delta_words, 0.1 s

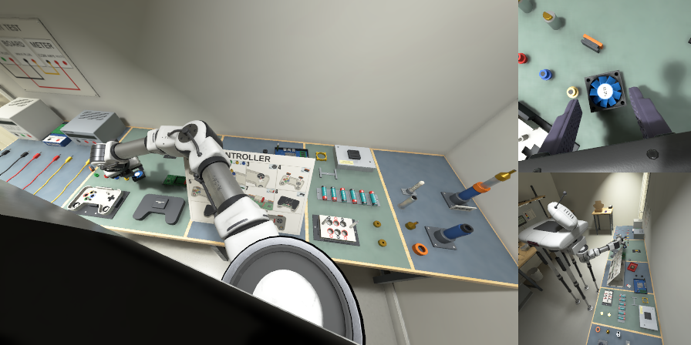R -550 604 452, -28 88 38, 81 0 59, 56. Base. Head 21 54. Camera 659, 0 80 59, 100 0 0

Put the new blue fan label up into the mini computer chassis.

R left 2 down 6 away 3 tipaway 0 B500500500
